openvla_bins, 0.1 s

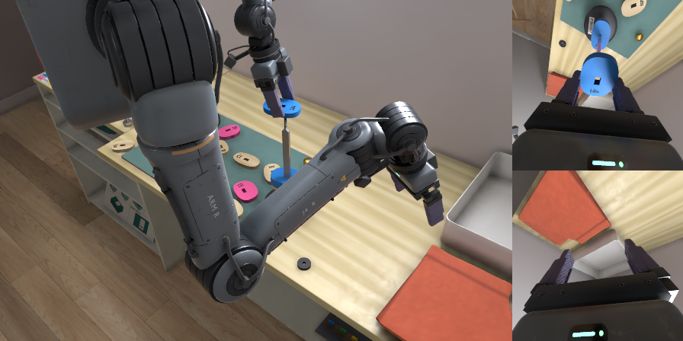R 316 58 909, 39 61 69, -37 -59 72, 94. L 63 -156 1097, 32 78 54, 41 -62 67, 59. Base. Camera 948, -7 -75 -65

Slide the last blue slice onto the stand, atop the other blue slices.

128 128 128 128 128 128 255 128 128 128 128 128 128 133 128 128 128
